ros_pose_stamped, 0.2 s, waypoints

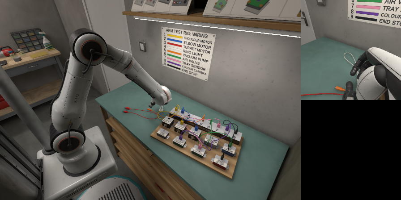R 580 188 79, -19 48 -86, 91 41 3, 9, tips 25 45 155, 25 89 157, 9 61 105, -14 57 94, -30 56 84. Base. Camera 162 -526 731, 39 70 -60, 85 -53 -7
pose: {position: {x: 0.5803, y: 0.1877, z: 0.0787}, orientation: {x: -0.520, y: -0.811, z: -0.159, w: 0.216}}
gripper: {position: 0.0089}
thumb: {thumb_x: 0.0246, thumb_y: 0.0448, thumb_z: 0.1550}
index: {index_x: 0.0247, index_y: 0.0888, index_z: 0.1565}
middle: {middle_x: 0.0092, middle_y: 0.0613, middle_z: 0.1051}
ring: {ring_x: -0.0142, ring_y: 0.0572, ring_z: 0.0936}
little: {little_x: -0.0303, little_y: 0.0556, little_z: 0.0844}
base: {forward: 0.0000, left: 0.0000, turn_left: 0.000}

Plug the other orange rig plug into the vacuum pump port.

pose: {position: {x: 0.5768, y: 0.1918, z: 0.0469}, orientation: {x: -0.511, y: -0.814, z: -0.164, w: 0.224}}
gripper: {position: 0.0090}
thumb: {thumb_x: 0.0247, thumb_y: 0.0449, thumb_z: 0.1550}
index: {index_x: 0.0245, index_y: 0.0882, index_z: 0.1563}
middle: {middle_x: 0.0092, middle_y: 0.0615, middle_z: 0.1054}
ring: {ring_x: -0.0142, ring_y: 0.0571, ring_z: 0.0936}
little: {little_x: -0.0300, little_y: 0.0556, little_z: 0.0844}
base: {forward: 0.0000, left: -0.0001, turn_left: 0.000}
